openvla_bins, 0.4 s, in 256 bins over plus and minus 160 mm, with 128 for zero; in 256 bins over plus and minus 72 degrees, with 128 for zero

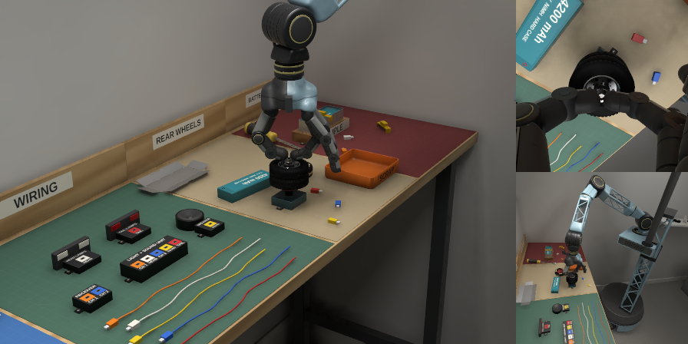R 65 -29 1631, 2 92 39, 100 0 -5, 3, tips 0 -14 158, 30 95 176, 0 12 160, -30 95 176. Base. Camera 712, -2 -92 -39

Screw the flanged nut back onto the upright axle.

128 128 128 128 143 134 0 128 128 128 128 128 128 128 128 128 128 128 128 128 128 128
